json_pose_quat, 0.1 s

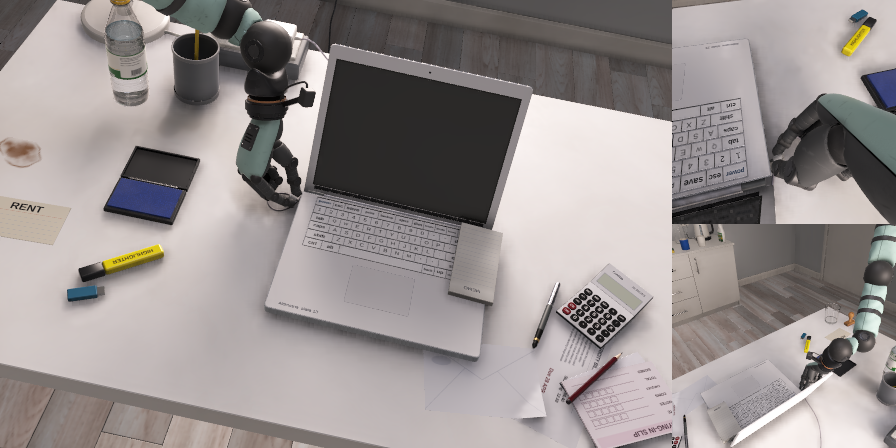R 486 -120 748, 54 -16 -83, -76 -51 -40, 0, tips 14 37 124, 21 56 125, 5 43 68, -12 41 60, -27 39 54. Base. Camera 274 -936 1628, 23 63 -74, 97 -22 11
{"arm": {"position": [0.486, -0.120, 0.748], "rotation": [0.071, -0.820, 0.490, -0.287], "gripper": 0.000, "thumb": [0.014, 0.037, 0.124], "index": [0.021, 0.056, 0.125], "middle": [0.005, 0.043, 0.068], "ring": [-0.012, 0.041, 0.060], "little": [-0.027, 0.039, 0.054]}, "base": [0.000, 0.000, 0.000]}

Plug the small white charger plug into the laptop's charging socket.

{"arm": {"position": [0.486, -0.120, 0.749], "thumb": [0.016, 0.039, 0.124], "index": [0.021, 0.054, 0.125], "middle": [0.005, 0.043, 0.070], "ring": [-0.012, 0.041, 0.062], "little": [-0.027, 0.038, 0.056]}}
